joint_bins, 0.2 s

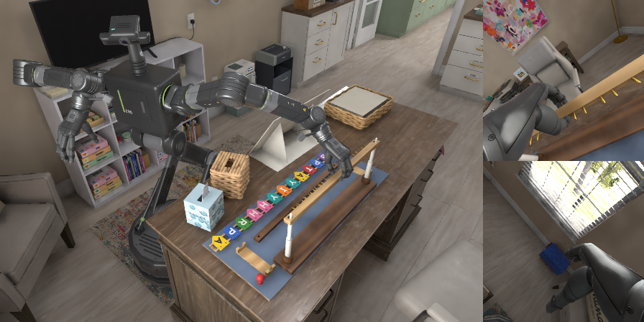R joints 120 7 -86 97 -99 94 -91, 429 76 1149, 0 0 -100, 100 0 0, 96, tips 15 -12 123, 21 106 124, 4 106 125, -13 107 122, -28 104 102. L joints 148 52 81 79 103 45 96, 49 863 1023, 7 16 -98, -29 -94 -18, 20, tips 14 -35 123, 23 -70 125, 6 -71 125, -10 -43 56, -20 -38 54. Torso joints 279. Base. Camera 1047 972 1838, -70 -34 -62, -43 90 -1

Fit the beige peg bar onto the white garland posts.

128 128 128 128 128 128 128 255 128 128 128 128 128 128 128 128 128 128 128 128 128 128 128 120 134 126 109 100 137 163 15 128 128 128 128 128 128 128 128 128 128 128 128 128 128 128 128 128 128 128
